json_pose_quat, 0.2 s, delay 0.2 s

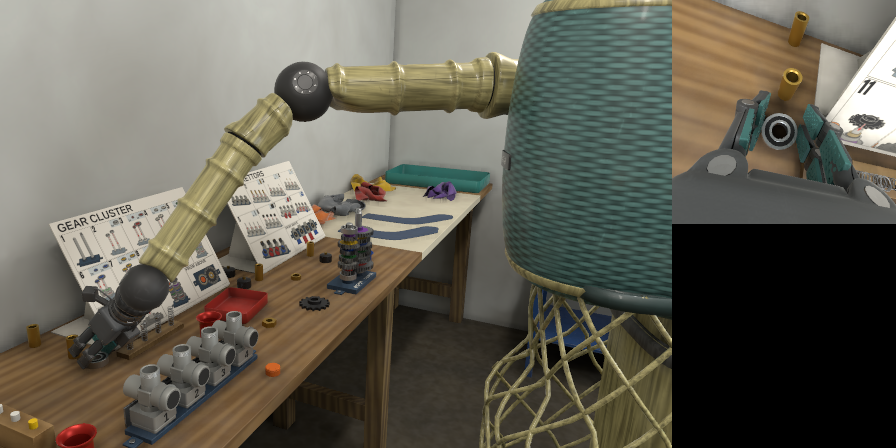R 994 29 32, 64 -25 -72, -36 -93 0, 46. Base. Camera 421 992 601, 8 -96 -28, -100 -9 2
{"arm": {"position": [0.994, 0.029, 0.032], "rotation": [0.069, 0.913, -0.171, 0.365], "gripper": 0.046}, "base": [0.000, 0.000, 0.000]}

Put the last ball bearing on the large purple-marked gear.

{"arm": {"position": [0.995, 0.028, 0.043], "gripper": 0.036}}
